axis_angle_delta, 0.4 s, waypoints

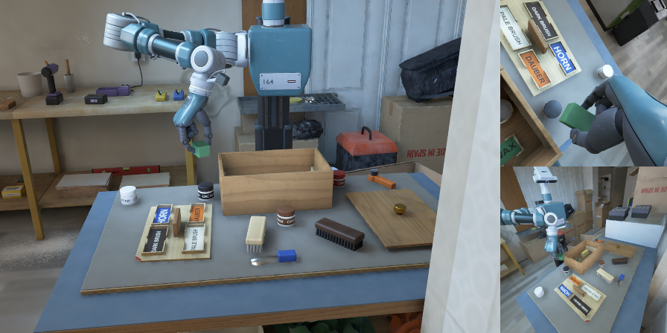R 455 -206 156, -15 24 -96, 50 -82 -28, 18, tips 15 24 124, 15 70 125, 6 44 64, -10 41 57, -22 40 52. Base. Camera 1640 -23 557, -93 -4 -36, -3 100 -2

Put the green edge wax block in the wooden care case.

position: 2.1 7.6 2.4; rotation: -0.01 -0.01 1.00 27.5; gripper: 0.3; thumb: 0.1 1.3 -0.3; index: 0.2 -1.4 -0.3; middle: 0.0 0.1 -0.1; ring: -0.1 0.3 -0.2; little: 0.0 0.2 -0.1
